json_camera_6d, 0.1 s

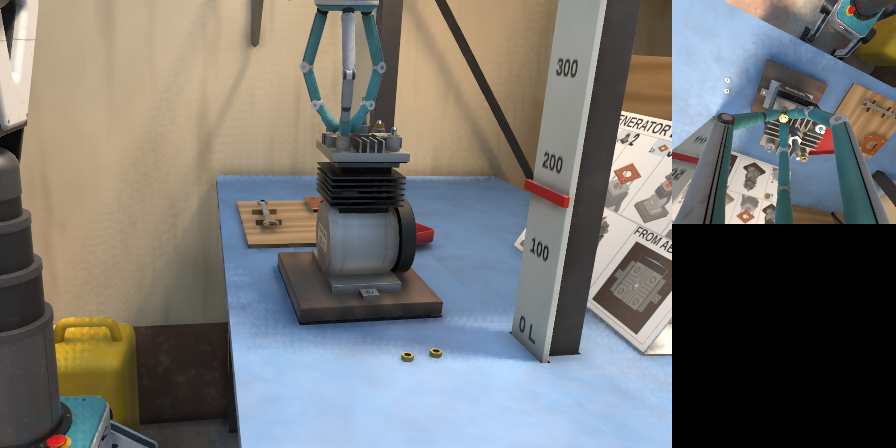R 10 -132 821, -1 94 34, -7 -34 94, 13, tips 0 -13 200, 11 6 199, -12 7 200. Camera 1121, 5 -96 -29
{"arm": {"position": [0.010, -0.132, 0.821], "rotation": [-0.997, 0.011, -0.074, -0.074, -0.342, 0.937], "gripper": 0.013, "thumb": [0.000, -0.013, 0.200], "index": [0.011, 0.006, 0.199], "middle": [-0.012, 0.007, 0.200]}}

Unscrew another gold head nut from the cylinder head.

{"arm": {"position": [0.010, -0.131, 0.821], "rotation": [-1.000, -0.012, -0.019, -0.014, -0.340, 0.940], "gripper": 0.000, "thumb": [0.000, -0.002, 0.195], "index": [-0.002, -0.001, 0.194], "middle": [0.002, -0.001, 0.194]}}
